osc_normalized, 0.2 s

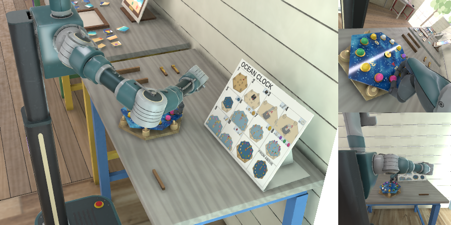R 413 -171 44, 1 0 -100, -36 93 0, 5, tips 18 32 107, 18 59 108, 7 45 62, -10 42 56, -22 42 51. Base. Camera -153 -1587 1049, 30 78 -55, 93 -36 0

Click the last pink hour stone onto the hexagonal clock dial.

[0.000, 0.000, 0.000, 0.001, 0.000, -0.007, 1.00, -0.006, -0.015, 0.007, -0.004, 0.013, 0.009, 0.000, 0.000, 0.000, 0.000, 0.000, 0.000, 0.000, 0.000, 0.000, 0.000, 0.000, 0.000]
